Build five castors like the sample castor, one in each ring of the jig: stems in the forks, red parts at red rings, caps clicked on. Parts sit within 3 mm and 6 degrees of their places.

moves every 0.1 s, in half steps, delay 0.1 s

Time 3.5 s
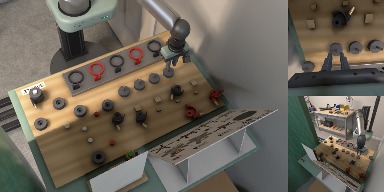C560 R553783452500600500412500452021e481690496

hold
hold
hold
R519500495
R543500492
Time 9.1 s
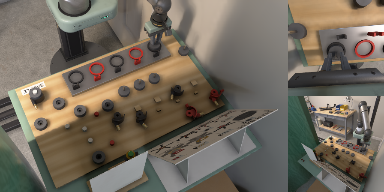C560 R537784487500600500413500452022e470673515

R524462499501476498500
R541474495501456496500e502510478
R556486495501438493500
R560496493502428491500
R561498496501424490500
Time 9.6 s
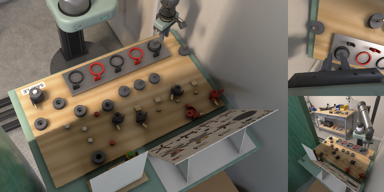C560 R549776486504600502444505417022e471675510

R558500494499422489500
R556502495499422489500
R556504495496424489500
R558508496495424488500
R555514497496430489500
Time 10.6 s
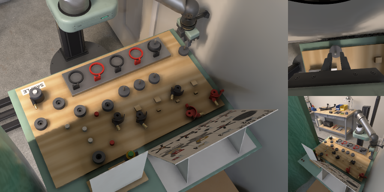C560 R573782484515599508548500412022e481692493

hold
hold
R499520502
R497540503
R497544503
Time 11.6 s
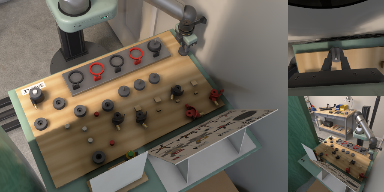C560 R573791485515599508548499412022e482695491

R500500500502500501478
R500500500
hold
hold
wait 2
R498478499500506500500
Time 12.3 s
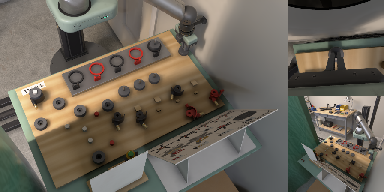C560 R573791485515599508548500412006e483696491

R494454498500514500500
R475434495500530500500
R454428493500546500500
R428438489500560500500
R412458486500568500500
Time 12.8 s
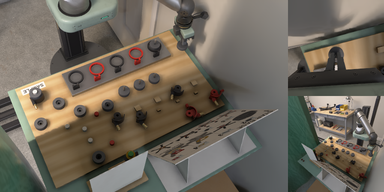C560 R567778483517599505528500404006e476686497

R405474483500572500500
R402486483502574501500
R402498483502574501500
R402504483500572500500
R399512483500572500500
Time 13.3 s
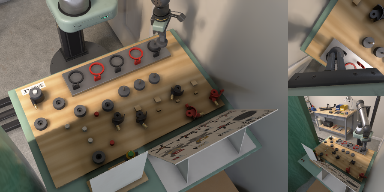C560 R539772478516598493454501411006e458668518

R401520485502568501500
R418532486500556503500
R438542490499544502500
R464540496500530500500
R486530498500516500500
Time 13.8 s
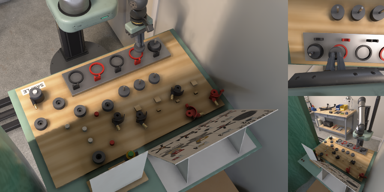C560 R518779475510599486416500445006e454665524

R496518499500506500500
R500506500500502500500
hold
hold
R500500500
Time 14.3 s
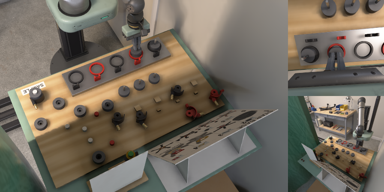C560 R516783475509599485412501452006e455666522

R500504500
R500508497
R500510497
R500510500
R500510500
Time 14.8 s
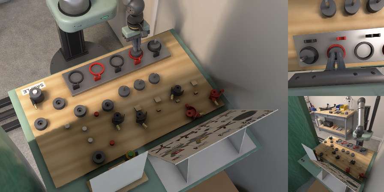C560 R516785474509599485412501452006e456666521

R500510500
hold
R500502500500500500516
R500502500
hold
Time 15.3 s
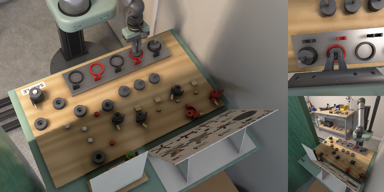C560 R516787474509599485412501452022e457667520

hold
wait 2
R500478500
R503456497
R509454486502500501500
R520464470503500503500
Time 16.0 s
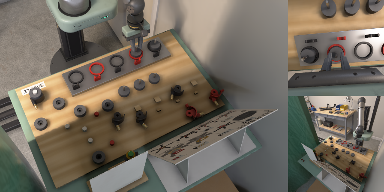C560 R516782474509599485412501452022e455666523

R535478446507500504500
R549490423510500506500
R556500411512500507500
R556504414512500507500e543558408
R552512423510500506500
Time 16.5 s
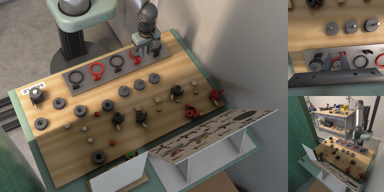C560 R527777458504600493412500452022e461673509

R544520432507500504500
R529524456504500501500
R514524478502500501500
R506516492
hold
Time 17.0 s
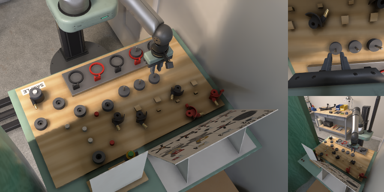C560 R536782443500600500412500452022e471686493

hold
R497520503
R497538503
R499540502
R499532502
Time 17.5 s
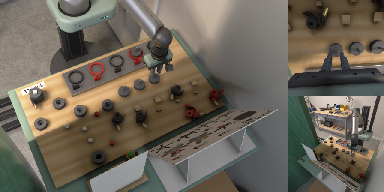C560 R537788443500600500412500452022e472688491

R499520502
R500508500
hold
R500500500500500500478
hold
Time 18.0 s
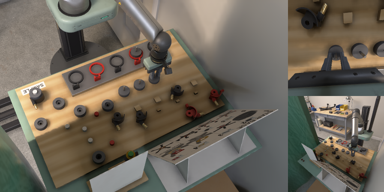C560 R536791444500600500412500452022e473689491

hold
hold
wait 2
R500480500
R493458502
R475444511
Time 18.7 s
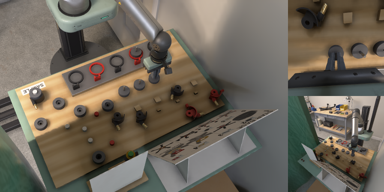C560 R536790444500600500412500452006e472689491

R455442522
R435454531
R421470538
R413486542
R411494543
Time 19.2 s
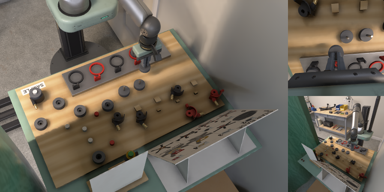C560 R522777450500600499412500452006e461676502

R413504542
R417510540
R426516535
R440522528
R465526517
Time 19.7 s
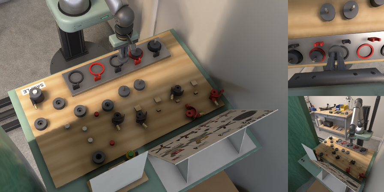C560 R498779462500600499412500452006e449667517

R482524509
R495514503
hold
hold
hold
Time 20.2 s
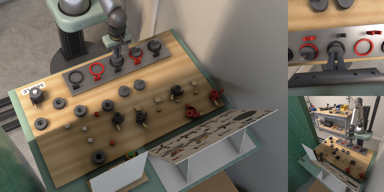C560 R494783463500600500412500452006e449667516

R501502498
R500506497
R500510497
R500510500
R500510500
R500510500
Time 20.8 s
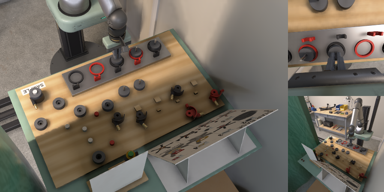C560 R494785463500600500412500452006e449667515

R500508500
R500504500
R500502500500500500516
hold
hold
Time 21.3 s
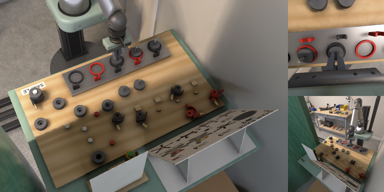C560 R494787463500600500412500452022e450668514

hold
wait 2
R500480500
R501462498
R504458495
R512464486
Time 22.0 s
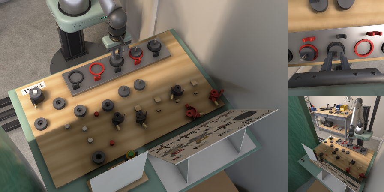C560 R494782463500600500412500452022e449667517

R530472468e501508477
R547484448
R555494434
R562500432
R562504429
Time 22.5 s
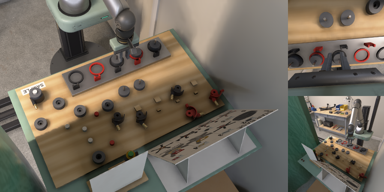C560 R505776451500600500413500452022e453673505

R559508432
R552514442
R541520454
R524524471
R512522486
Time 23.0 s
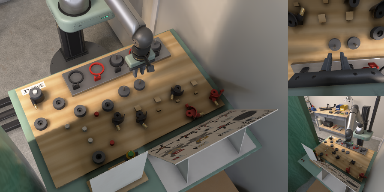C560 R519780435500600500412500452022e462683492

R504514495
hold
R499500502
hold
R500502500
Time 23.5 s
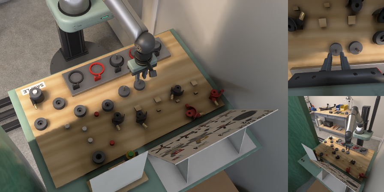C560 R520783434500600500412500452022e462684491

R499520502
R497536503
R500540503
R502532501
R500518500
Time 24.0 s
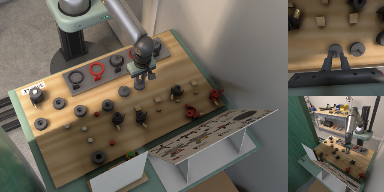C560 R520789434500600500412500452022e463686490

R500506500500502500500
R500502500
hold
R498500499500500500478
hold
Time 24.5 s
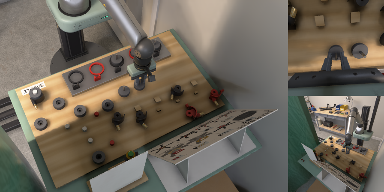C560 R520791434500600500412500452022e464687489

R500500500
hold
hold
hold
R499478502
R493456502
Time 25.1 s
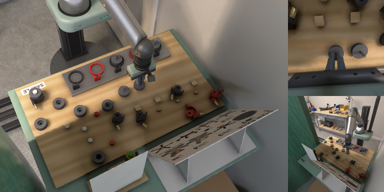C560 R520791434500600500412500452006e464687489

R471442510
R448442519
R426454526
R412474533
R405488535
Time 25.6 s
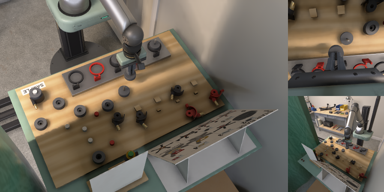C560 R507778439500600500412500452006e456677498

R405494535
R405502535
R406508534
R417516530
R434524526
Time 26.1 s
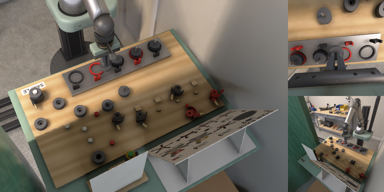C560 R481778448500600500412500452006e444668512

R459528515
R479524506
R493514502
R499504502
hold
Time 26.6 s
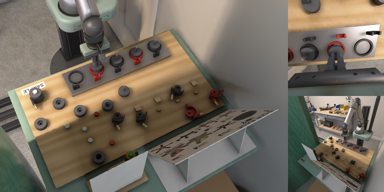C560 R473783451500600500412500452006e442667514

hold
R500500500
R498504499
R498508499e492504491
R500510500
R500510500
R501510498
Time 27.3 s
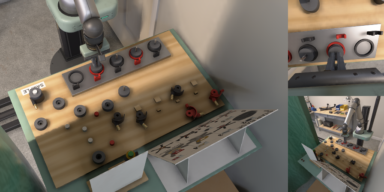C560 R473785451500600500412500452006e441668512

R500510500
R500506500
R500502500500500500516
hold
hold
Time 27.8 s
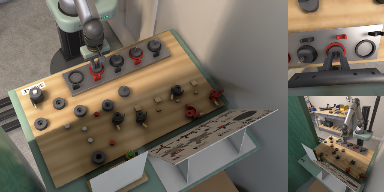C560 R473787451500600500412500452022e441668511

hold
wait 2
R500482500
R501464498
R508458494
R517466486
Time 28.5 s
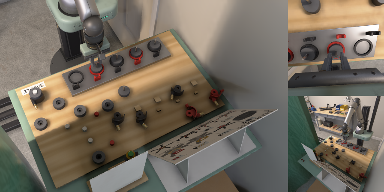C560 R473782451500600500412500452022e441667514

R537478468
R557490451
R567500442
R571500440
R573500438
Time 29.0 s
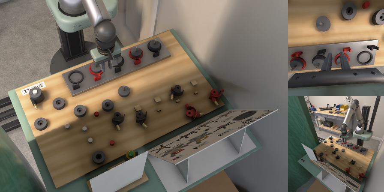C560 R489778438500600500412500452022e446673503

R570502439
R559508448
R548516459
R531522476
R515522489
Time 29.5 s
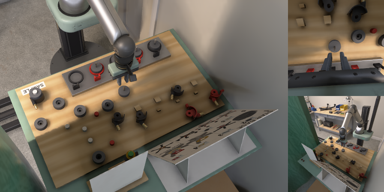C560 R503780426500600500412500452022e453681492

R504514495
hold
hold
R499498502
R499502502
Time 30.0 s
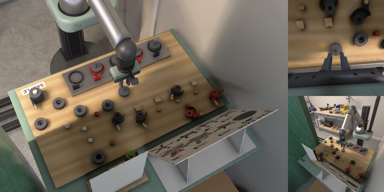C560 R504783425500600500412500452022e455684489

R500520503
R500538503
R499540502
R499530502
R500518500
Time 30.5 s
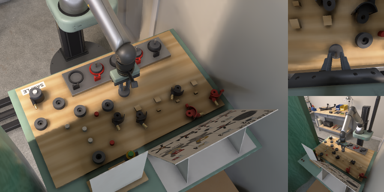C560 R504790425500600500412500452022e456685488

R500508500
hold
hold
R500500500501500498478
hold
hold
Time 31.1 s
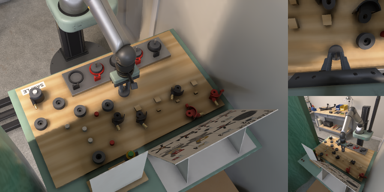C560 R504791425500600500412500452021e456686487

hold
hold
hold
R497476500
R490452502
R465440510
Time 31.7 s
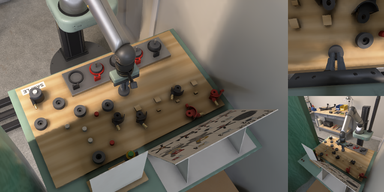C560 R503786426501600500412501452006e455684489

R439444517
R415458523
R404476527e447464544
R397488529
R397496529
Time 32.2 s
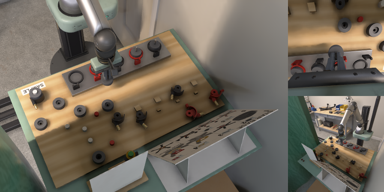C560 R480777432501600500412501452006e442674501

R399502527
R399508527
R408516525
R425524521
R452526514
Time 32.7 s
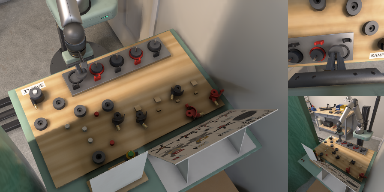C560 R454780438501600500412501452006e434669510

R476524506
R493516502
R497506500
hold
hold
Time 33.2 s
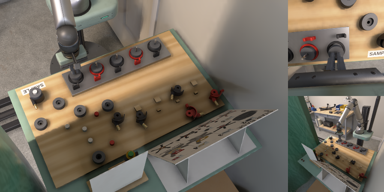C560 R451783439500600500412501452006e433670509

hold
R500504500
R500508500
R500510500
R500510500
R500510500
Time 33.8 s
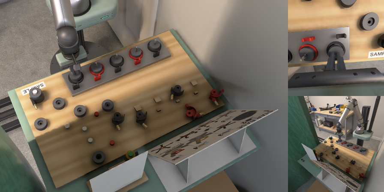C560 R451785439500600500412501452006e433670507

R500508500
R500506500
R500504500500500500516
hold
hold
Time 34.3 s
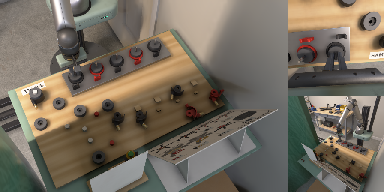C560 R451787439500600500412500452022e433671507

hold
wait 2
R500478500
R501456498
R511452493500502500500
R527462483
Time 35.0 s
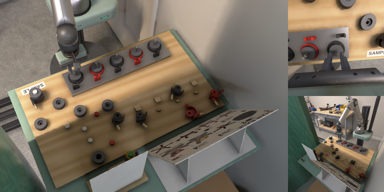C560 R452780439500600500412500453022e434669510

R553478468500504500500
R575490454500508500537
R588496446500510500500
R590498445500510500500
R592500444500510500500
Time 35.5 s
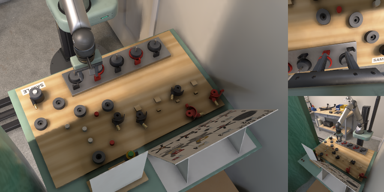C560 R469776428500600500409501458059e438672503

R593502445500512500500
R593502445498512499500e541546445
R592500444497512500500e543550445
R592502444500512500500
R593504445500512500500
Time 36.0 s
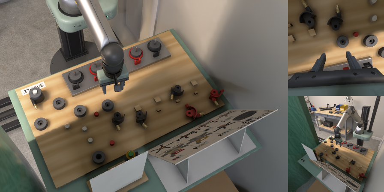C560 R495776413500600501405500469059e450685487

R592508444498510499500
R589514447498510499500
R578526453497508500500
R565534460497506500500
R539534475498504499500
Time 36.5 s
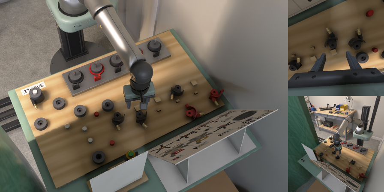C560 R520782399500600500402500478059e471710473

R515532489500504500500
R503516497
R501506498
hold
hold
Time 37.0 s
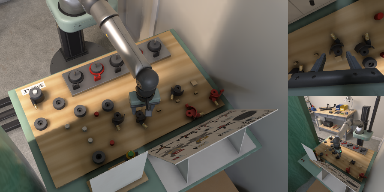C560 R522786397500600500402500480059e473714471

R499518502500504500500
R499538502500506500500
R500542500500504500500
R500532500
R500518500
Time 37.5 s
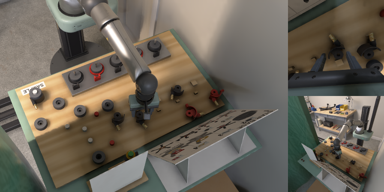C560 R522793397500600500401500483059e473715471

hold
hold
R500500500500500500472
hold
hold
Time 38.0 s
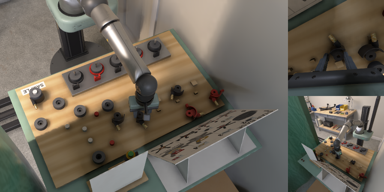C560 R522795397500600500401500483043e473716470

hold
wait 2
R500478500
R500454503
R502434510500502500500
R505430522500504500500
